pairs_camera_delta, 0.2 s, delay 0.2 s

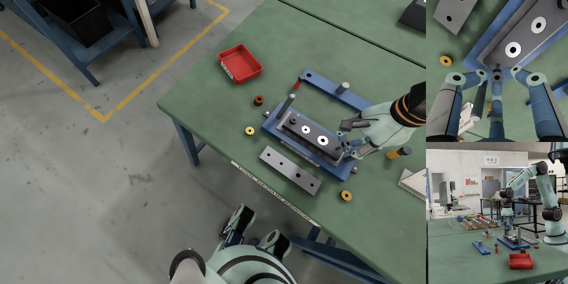R 357 3 473, 0 37 93, 43 -84 33, 16, tips 0 -16 146, 15 8 146, -14 8 146. Base. Camera 534, 0 -36 -93

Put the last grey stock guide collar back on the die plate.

position x=+0 y=+2 z=+5 grip=-15 thumb thumb_x=+0 thumb_y=+6 thumb_z=-2 index index_x=-9 index_y=-4 index_z=-4 middle middle_x=+8 middle_y=-4 middle_z=-3 | base forward=+0 left=+0 turn_left=+0.0
